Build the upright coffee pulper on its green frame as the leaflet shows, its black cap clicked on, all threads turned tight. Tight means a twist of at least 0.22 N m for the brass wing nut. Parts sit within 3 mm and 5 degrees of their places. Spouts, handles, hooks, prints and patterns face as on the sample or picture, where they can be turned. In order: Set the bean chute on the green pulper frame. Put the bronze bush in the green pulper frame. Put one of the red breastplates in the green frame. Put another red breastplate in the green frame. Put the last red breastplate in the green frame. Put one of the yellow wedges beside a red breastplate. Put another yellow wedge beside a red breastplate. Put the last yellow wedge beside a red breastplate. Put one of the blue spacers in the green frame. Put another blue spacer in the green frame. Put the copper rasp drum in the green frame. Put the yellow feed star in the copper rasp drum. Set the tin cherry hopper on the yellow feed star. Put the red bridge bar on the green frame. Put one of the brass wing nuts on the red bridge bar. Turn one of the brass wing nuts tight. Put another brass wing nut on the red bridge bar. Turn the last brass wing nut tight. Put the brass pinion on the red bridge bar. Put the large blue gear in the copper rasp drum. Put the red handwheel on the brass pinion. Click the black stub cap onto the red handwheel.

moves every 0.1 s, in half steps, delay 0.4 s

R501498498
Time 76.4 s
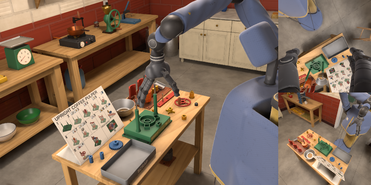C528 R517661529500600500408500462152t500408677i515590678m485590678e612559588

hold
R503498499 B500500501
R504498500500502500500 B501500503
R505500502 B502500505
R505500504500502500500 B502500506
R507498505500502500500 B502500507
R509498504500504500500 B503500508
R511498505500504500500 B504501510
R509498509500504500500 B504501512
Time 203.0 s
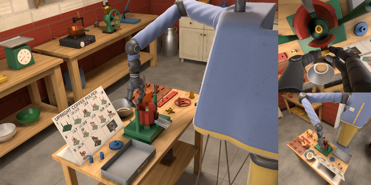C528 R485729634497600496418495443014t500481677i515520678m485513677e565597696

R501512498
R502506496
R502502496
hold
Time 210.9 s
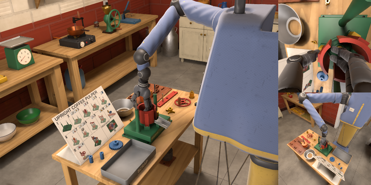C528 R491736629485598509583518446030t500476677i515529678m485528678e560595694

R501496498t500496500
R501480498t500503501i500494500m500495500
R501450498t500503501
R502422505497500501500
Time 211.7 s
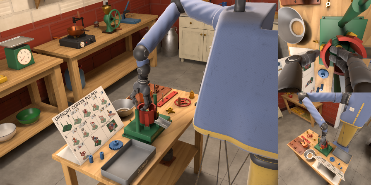C528 R491731629485598509583517446028t500474676i515525678m485525678e561591694

R517432591486500502500t500496502i500504501m500502501
R519446596485500504500
R518452602485498504500i500504501
R522462604485498504500e613512513
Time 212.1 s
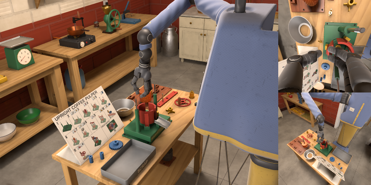C528 R493711637483598502583516446017t500480675i515519677m485520677e580580699

R521468606485498504500e595514507
R520474607485498504500e585516505
R522480608485500504500e574516502
R521488610485500504500e556518501
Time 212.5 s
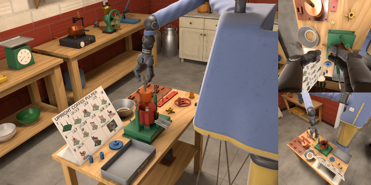C528 R497698660480597490583512445023t500477676i515522677m485522678e607579704

R520498607486498507500e539522500
R520518607486498507500e522524501
R521536601485500504500e505524502
R521556592485500504500e492526503
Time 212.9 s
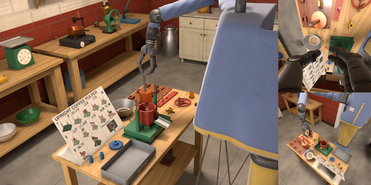C528 R501694680477595480583508445023t500477677i515522678m485522678e626582705

R516572577487500505500
R515588561487500505500
R510596546489498506500
R509604535489498504500
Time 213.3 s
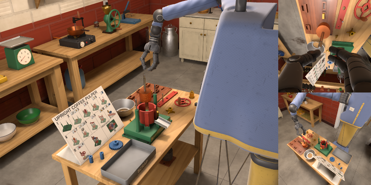C528 R506698702473591468583505445023t500477677i515522678m485522678e632586705

R506604522489500504500e448552503
R503600512491500505500e451554502
R502586505494500504500e457552498
R503566499495502502500e465546500
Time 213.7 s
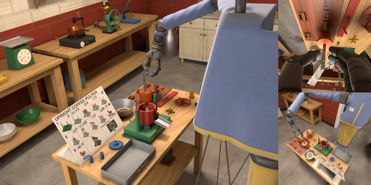C528 R509718717470585457584502446023t500476677i515522678m485522678e626593706

R502548496497502503500
R501528498
R500514496
hold
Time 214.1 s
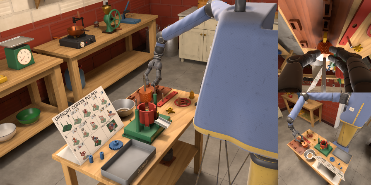C528 R509738721469581451584500446023t500476677i515522678m485522678e617603706

R502500496
R501498498
hold
hold
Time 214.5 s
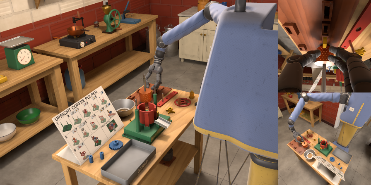C528 R509744720468580450584500446023t500476677i515522678m485522678e614608706

R501510498
R502522496499500502500
R502530496
R502530496t500504500i500497500m500497500
R502526496t500505500i500496500m500496500
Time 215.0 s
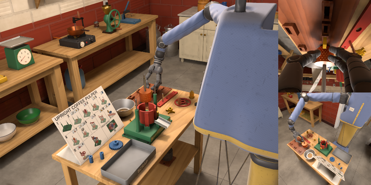C528 R509745720468580450584500446023t500476677i515522678m485522678e614608706

R501520498t500505500
R501512498t500505500i500496500m500496500
R501504498t500505500i500496500m500496500
Rt500501500i500496500m500496500
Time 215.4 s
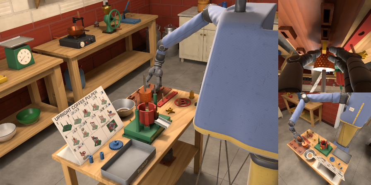C528 R509751720467580450584500446022t500477677i515522678m485522678e612612706

Rt500499500i500496500m500496500
Ri500496500m500501500
Ri500496500
Rt500504499i500499500m500499500
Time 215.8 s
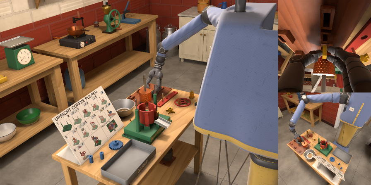C528 R509755720467580450584500446012t500483677i515517678m485517678e611614705

Rt500509497i500497498m500494498
Rt500513495i500494497m500491497
R500494496i500492496m500491497
R502488496i500491497m500491497
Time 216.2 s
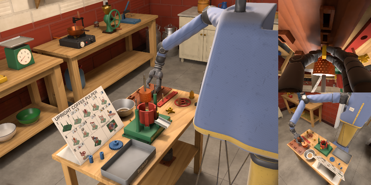C528 R509755720467580450584500446011t500481677i515514678m485516678e611614705

R501478498
R501472498
R501470498
R501474498
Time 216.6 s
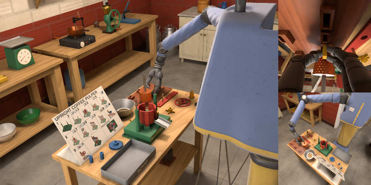C528 R509755720467580450584500446008t500484676i515514678m485515678e611614705

R501482498
hold
hold
hold
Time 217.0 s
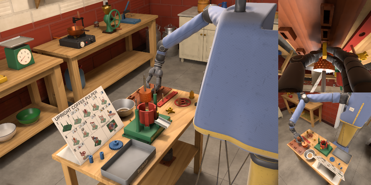C528 R509750720467580450584501446007t500484676i515514678m485514678e613612706

R502488501
R506480507498500499500
R513474521497500497500
R520478533498500495500
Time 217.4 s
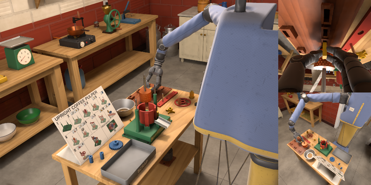C528 R509749721467580450584500446007t500484676i515514678m485514678e614611706

R524486539496500494500
R521496536495500496500
R514506524
R508514508e480530496
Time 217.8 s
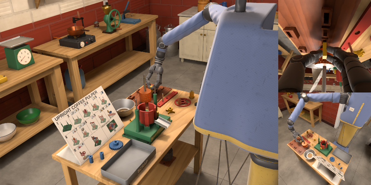C528 R511745724468580449584499446007t500484676i515514678m485514678e613609706

R502512496
R502506496
hold
hold
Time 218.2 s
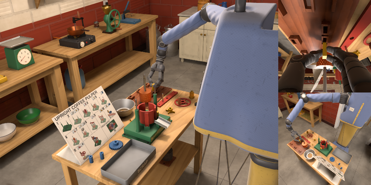C528 R515746731470579447584495446007t500484676i515514678m485514678e609610706

hold
R502498496
hold
R502498496
hold
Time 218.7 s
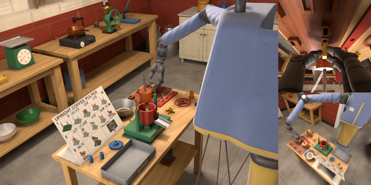C528 R515748730470579447584495446007t500484676i515514678m485514678e609612705

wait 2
R501500498
R502506496501498498500
R500508496
R500506496
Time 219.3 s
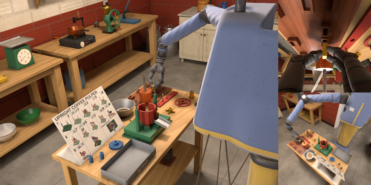C528 R515748730470579447584495446007t500484676i515514678m485514678e609613705

R503504499
hold
hold
hold
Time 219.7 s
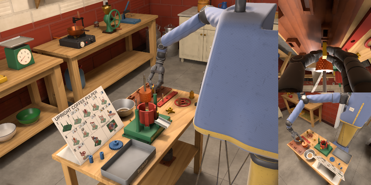C528 R515750730471580447584495446007t500484676i515514678m485514678e607613705

hold
R502502496499502502500
R501510498497502503500
R503514499
R501512498499500502500
R500506496
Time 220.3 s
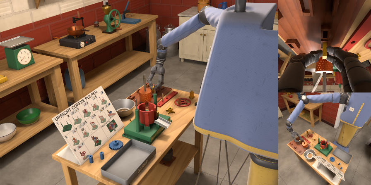C528 R515751730471580447584495446007t500484676i515514678m485514678e607614705

R500500496
Rt500510496i500490496m500491497
R501496498
hold
